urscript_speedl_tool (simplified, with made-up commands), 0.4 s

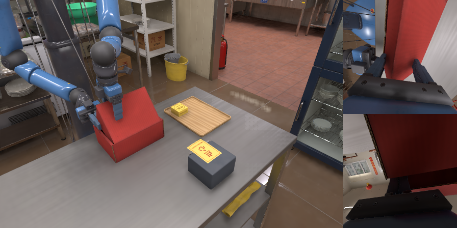R -282 520 681, 61 9 -79, 79 -3 61, 6. L -230 468 697, -6 100 7, 63 9 -77, 72. Base. Camera 635, -2 58 82, 100 3 0

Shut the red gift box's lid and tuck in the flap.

right: speedl(in_tool([0.000, 0.000, 0.000, 0.00, 0.00, 0.00]), a=5)
right: rq_move(193)
left: speedl(in_tool([0.000, 0.000, 0.000, 0.00, 0.00, 0.00]), a=5)
left: rq_move(60)
set_base([0.000, 0.000, 0.000])
